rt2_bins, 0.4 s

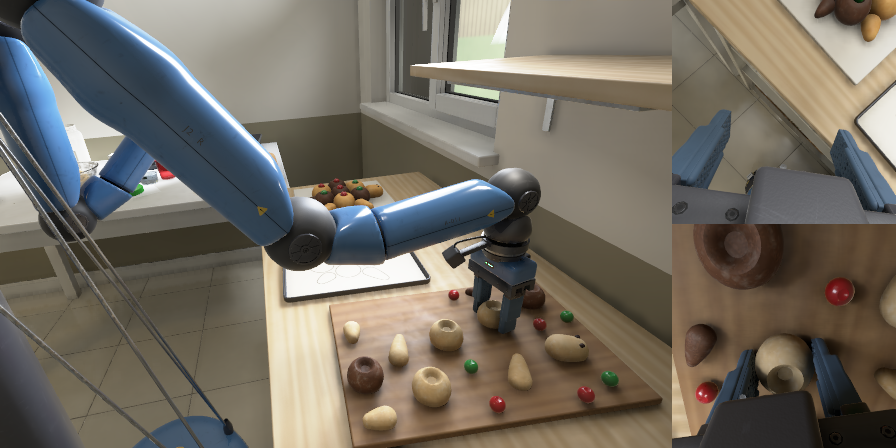R 542 -462 26, 0 0 -100, -34 -94 0, 50. L 438 252 173, 52 5 -85, 10 -100 0, 94. Base. Camera 12 -675 459, 59 68 -43, 74 -67 -6

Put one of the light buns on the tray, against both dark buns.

0 128 128 148 128 128 128 121 128 128 128 128 128 128 0 128 128 128
